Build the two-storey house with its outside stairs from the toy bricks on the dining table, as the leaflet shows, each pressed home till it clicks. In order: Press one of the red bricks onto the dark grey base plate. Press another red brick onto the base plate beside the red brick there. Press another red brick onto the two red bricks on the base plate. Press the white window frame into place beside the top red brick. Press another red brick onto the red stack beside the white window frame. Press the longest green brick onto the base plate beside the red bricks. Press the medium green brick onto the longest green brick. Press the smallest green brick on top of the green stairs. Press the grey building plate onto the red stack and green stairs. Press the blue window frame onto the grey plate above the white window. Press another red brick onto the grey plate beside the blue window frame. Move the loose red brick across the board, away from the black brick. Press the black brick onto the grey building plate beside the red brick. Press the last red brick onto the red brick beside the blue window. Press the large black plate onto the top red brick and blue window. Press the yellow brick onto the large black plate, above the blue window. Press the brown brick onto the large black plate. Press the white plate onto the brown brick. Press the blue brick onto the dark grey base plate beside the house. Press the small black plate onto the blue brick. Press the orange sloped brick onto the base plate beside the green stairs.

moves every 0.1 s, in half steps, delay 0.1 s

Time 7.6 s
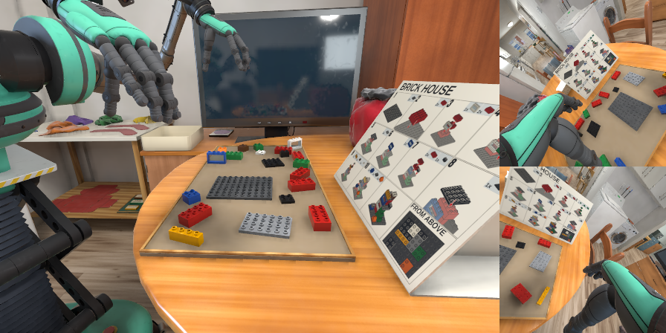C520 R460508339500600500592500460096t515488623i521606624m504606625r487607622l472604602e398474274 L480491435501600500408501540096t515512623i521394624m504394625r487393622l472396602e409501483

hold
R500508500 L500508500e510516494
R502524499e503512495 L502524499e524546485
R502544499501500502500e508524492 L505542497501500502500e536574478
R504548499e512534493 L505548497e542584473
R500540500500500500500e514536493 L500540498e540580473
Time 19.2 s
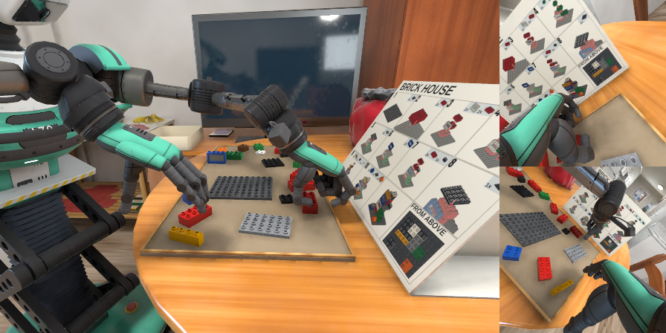C520 R464545339500600500598500519096t515488623i521606624m504606625r487607622l472604602e383499270 L533559359502600500400502504020t516478606i517429608m506456574r490460566l478461559e467512436

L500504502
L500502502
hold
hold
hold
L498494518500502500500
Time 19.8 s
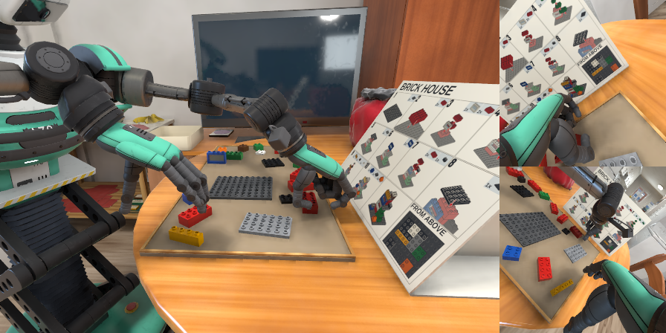C520 R464545339500600500598500519096t515488623i521606624m504606625r487607622l472604602e383499270 L533561359502600500400502504020t516478606i517428608m506456574r490460566l478461559e467513436

L495490538500504500500
L495488556500506500500
L493492562500508500500
L495496554500508500500e494492560
L496500542
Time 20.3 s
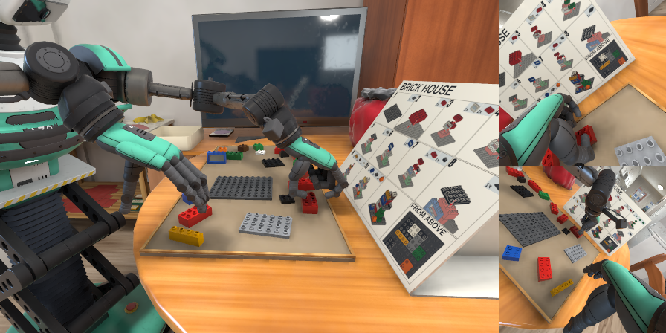C520 R464545339500600500598500519096t515488623i521606624m504606625r487607622l472604602e383499270 L532559369502600500400502508020t516478606i517428608m506456574r490460566l478461559e466512447

L497504522
L498508508
L500508500500502500500
L500506500
hold
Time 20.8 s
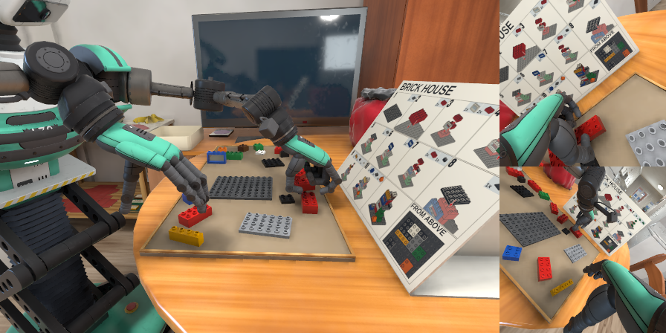C520 R464545339500600500598500519096t515488623i521606624m504606625r487607622l472604602e383499270 L531560374502600500401502510020t516478606i517428608m506456574r490460566l478461559e465512453

hold
hold
L497508503t501495500i501505500
L494516507500500502500
L494518507i500505500
L497512503i500505500
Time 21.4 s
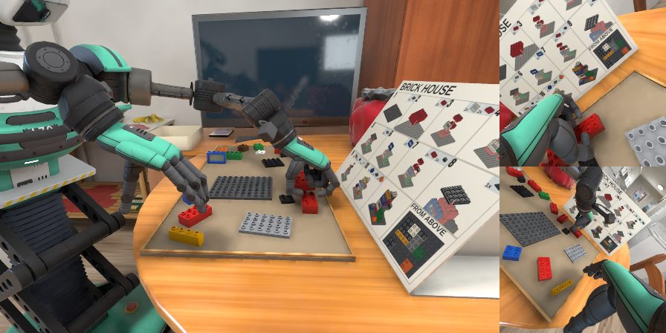C520 R464545339500600500598500519096t515488623i521606624m504606625r487607622l472604602e383499270 L531562375502600500401502511016t517476606i517431608m506456574r490460566l478461559e465513454

L500506502t500499500i500505500
Lt500498500i501505500
Lt500497500i500504500
Lt500496500i500499500
Lt500496500
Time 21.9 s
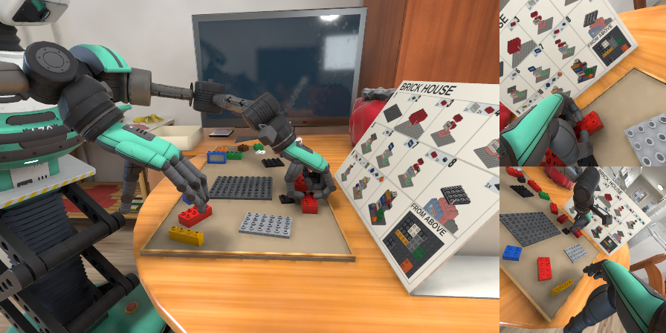C520 R464545339500600500598500519096t515488623i521606624m504606625r487607622l472604602e383499270 L530564375502600500401502511009t517471606i518438607m506457574r490460566l478461559e465513454

Lt500500499i500502500
Lt501498499i501505499m500500498r500500498l501500498
Lt501497498i501507498m500500497r500500497
Lm500500497r500500497l501500497
L496488501500504500500m500500497r500500497
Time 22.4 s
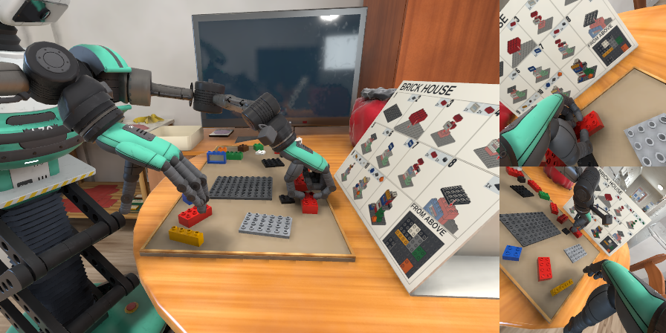C520 R464545339500600500598500519096t515488623i521606624m504606625r487607622l472604602e383499270 L530564375502600500401502511007t517470606i518438607m506456572r490460564l479461558e465513454

L490458506500514500500m500500497r500500497l500500498
L481444512500532500500m500500497r500500497l500500498
L467456519500550500500
L457480523500560502500i501505497m500500497r500500497l500499498
L456492522500564502500m500500497l500499498e474488566
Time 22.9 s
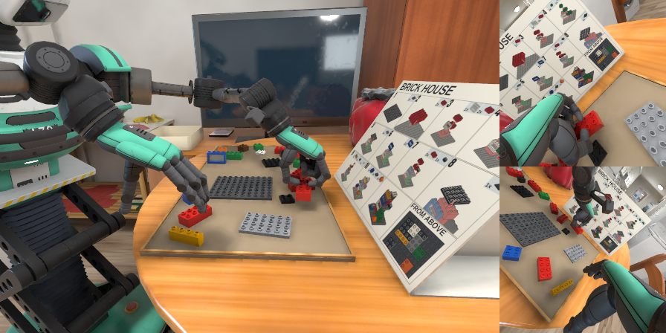C520 R464545339500600500598500519096t515488623i521606624m504606625r487607622l472604602e383499270 L526556377502600500405502530007t518469606i518438608m506456568r491460560l479461555e463511461

L456498522498566501500m500500497r500499498l500499498
L456498522498566501500m500499498l500499498
L455500524500564502500t499497498m500499498r499499499
L456500522500564502500
L456500522498566501500
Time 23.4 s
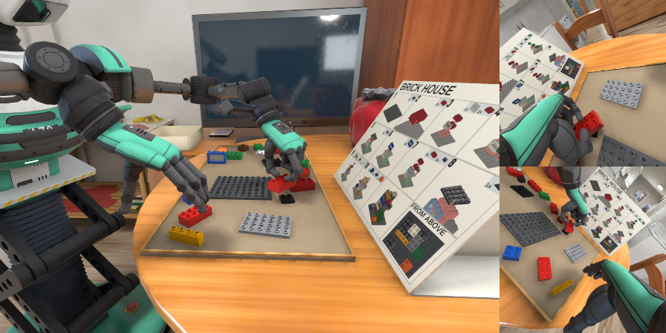C520 R464545339500600500598500519096t515488623i521606624m504606625r487607622l472604602e383499270 L515555383501600499435501576007t518469606i518438608m506455564r490459557l478459551e457509475

L456500522498566501500r500499499l500499499
L457500523500566502500
L457502523500564502500
L462508520500556502500r500498499
L470516515500544502500e500502500
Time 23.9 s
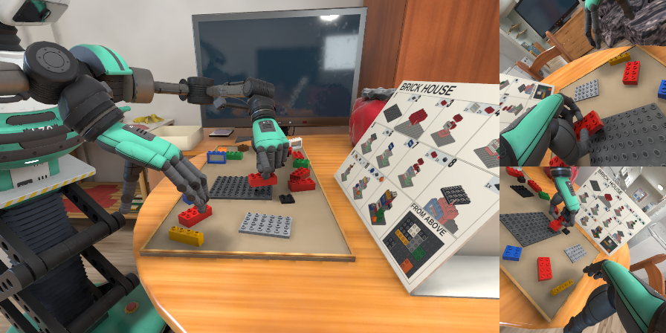C520 R464545339500600500598500519096t515488623i521606624m504606625r487607622l472604602e383499270 L504555389501600498486502599007t518469606i518438608m506455563r490458556l478458551e453510480

L479520509500528502500
L490516506500514502500
L498512501
L500508500
hold
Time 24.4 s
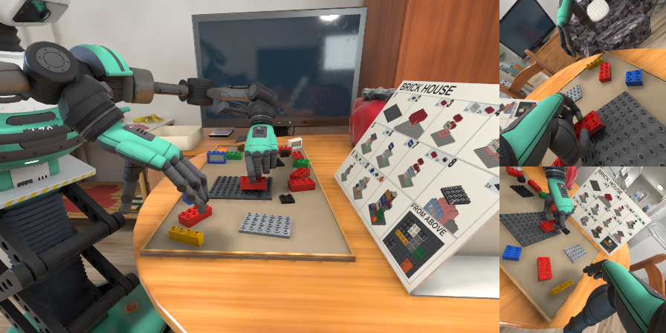C520 R464545339500600500598500519096t515488623i521606624m504606625r487607622l472604602e383499270 L500559391500600498508502600007t518469606i518438608m506455563r490457555l478458550e453511481

hold
L498500500
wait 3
L498502501500502500500
L495506503500506498500
L495508503
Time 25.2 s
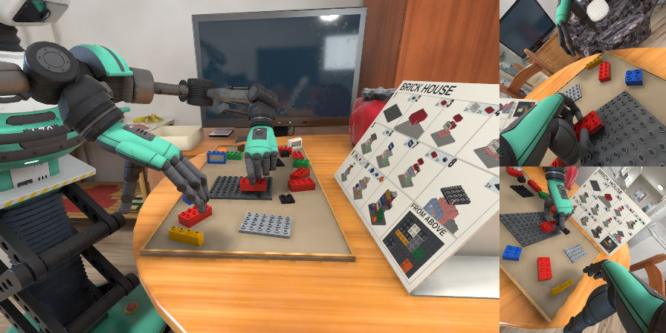C520 R464545339500600500598500519096t515488623i521606624m504606625r487607622l472604602e383499270 L500559391500600498508502600007t518469606i518438608m506455563r490457555l478458550e453511481

L498508501
L498506501
hold
L499502498
L501500496
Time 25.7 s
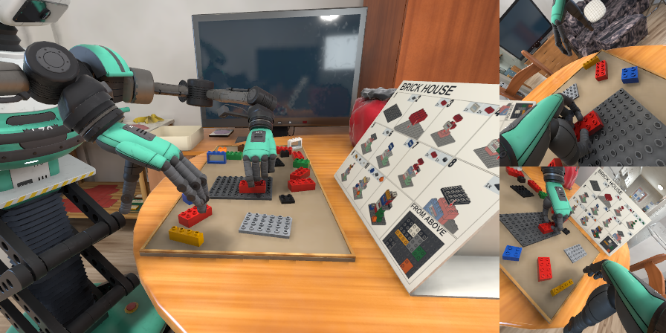C520 R464545339500600500598500519096t515488623i521606624m504606625r487607622l472604602e383499270 L499561391501600498511502599007t518469606i518438608m506455563r490457555l478458550e453511481

L502500499
L504500501
L501500504
L499502506
L495502503
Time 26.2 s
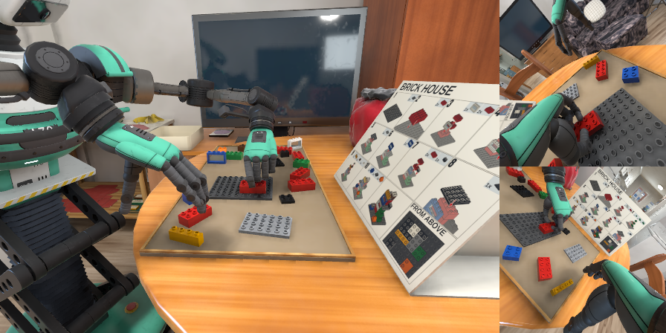C520 R464545339500600500598500519096t515488623i521606624m504606625r487607622l472604602e383499270 L500561391500600498511502599007t518469606i518438608m506455563r490457555l478458550e453512481

L494502499
L497502497
L500504498
L500512498
L498522500502500500500
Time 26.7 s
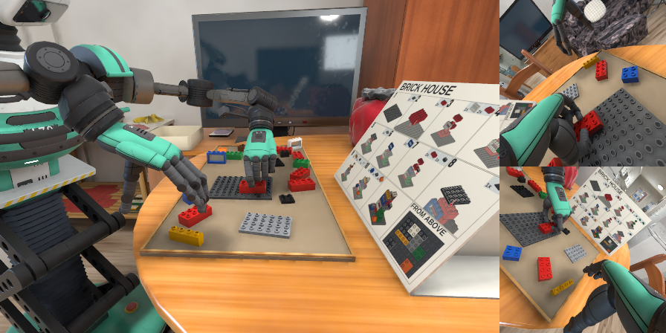C520 R464545339500600500598500519096t515488623i521606624m504606625r487607622l472604602e383499270 L499561392500600498511502599007t518469606i518437607m506455563r490457555l478458550e453512481

L498530500504500501500
L498538500
L498536500504502501500
L498532500
hold
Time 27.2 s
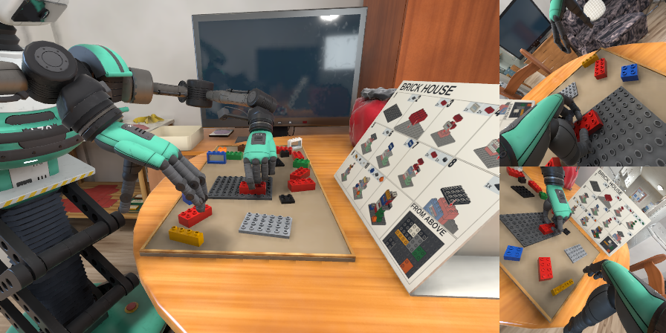C520 R463544339500600500598500519096t515488623i521606624m504606625r487607622l472604602e383499270 L500563392501600499510501599008t518469605i518437606m506455563r490457555l478458550e453512480

hold
L498522500500500502500t500498500i500503500
L498512500t500500501i500501500
L498502500t500501500i500499500
L499492498t500502501i500498500
L499490498t500503501i500497500
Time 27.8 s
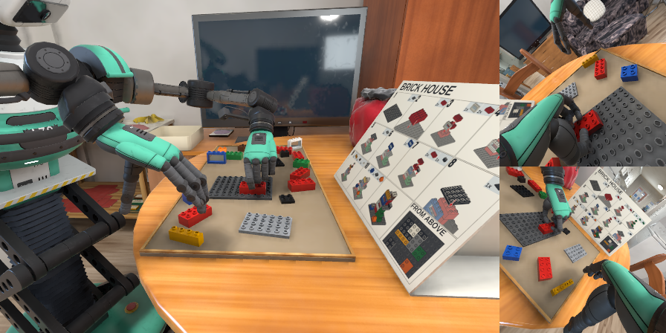C520 R464545339500600500598500519096t515488623i521606624m504606625r487607622l472604602e383500270 L499563392500600499511501599008t518470605i518436606m506455563r490457555l478458550e453512480

L499492498498500500500t500504501i500497500
Lt499506501i499496501m500501504r500502504l500502503
Lt499505500i499496501m500502507l500501503
Li499497501m500502507r500502507l501502505
L500492500t499503500i499496501m500500506r500500504l501501503
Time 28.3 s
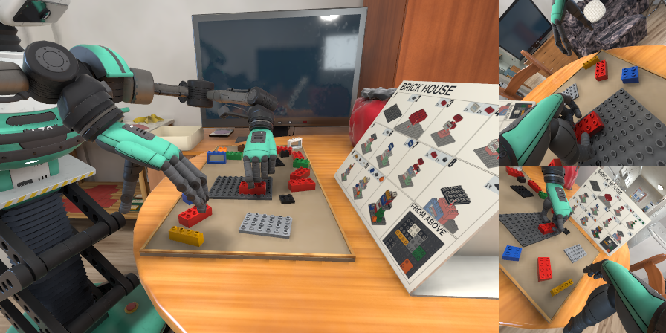C520 R464544339500600500598500519096t515488623i521606624m504606625r487607622l472604602e383499270 L499561391500600498511502599018t517477606i517431607m506457568r490459559l478459553e453512480

L500480502m500499504r500500504l501502503
L504474501500492500500t500501500m500499503l501501503
L512480503500478500500r500500502
L521490505500462500500r500500502l500500502
L527496509500450500500e488484518
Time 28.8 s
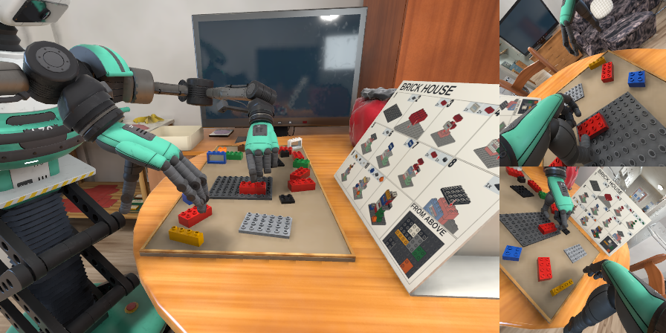C520 R464545339500600500598500519096t515488623i521606624m504606625r487607622l472604602e383499270 L501557392500600498501502600022t516479606i517427608m506457574r490459565l479461558e452511481

L529500507500442498500r500501501
L531500508500440498500
L531502508499442498500
L531502508498442500500
L531502508500442500500
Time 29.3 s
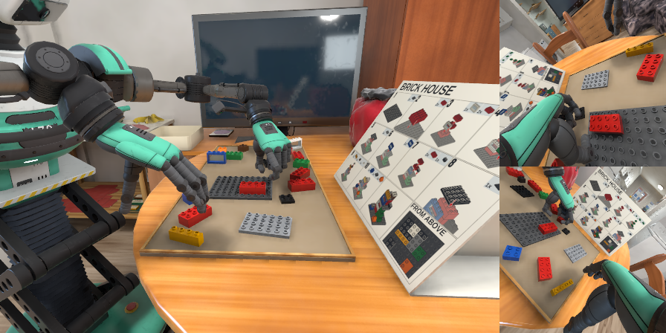C520 R464545339500600500598500519096t515488623i521606624m504606625r487607622l472604602e383499270 L509557394502600498454503589022t517479606i517427608m506457574r490460566l479461559e450508485

L529502507500440500500
L532502506500440498500
L532502506500442498500
L530502505500442498500
L529502507500440498500e518502476
